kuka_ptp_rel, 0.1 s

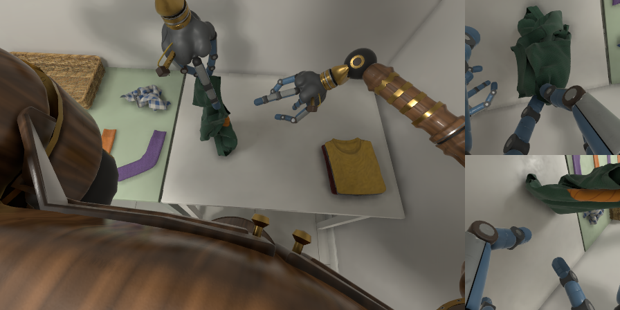R joints 39 65 -93 96 104 -65 3, 602 58 214, -26 66 -70, 74 61 29, 50, tips 0 -35 179, 146 0 157, 0 35 179, -140 0 163. L joints 76 98 -88 140 90 -74 15, 506 280 386, 19 -12 -97, -63 74 -21, 0, tips 0 8 180, 115 0 177, -3 -11 183, -115 0 177. Torso joints 449. Base. Camera 92 24 870, 38 15 -91, 37 -93 0

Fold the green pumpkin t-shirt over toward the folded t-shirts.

R: PTP_REL {A1 0.62, A2 -0.96, A3 0.36, A4 -0.19, A5 1.11, A6 0.06, A7 0.60}
R: GRIP(49.8)
L: PTP_REL {A1 0.41, A2 0.46, A3 1.65, A4 0.16, A5 1.13, A6 -0.44, A7 -1.46}
L: GRIP(0.0)
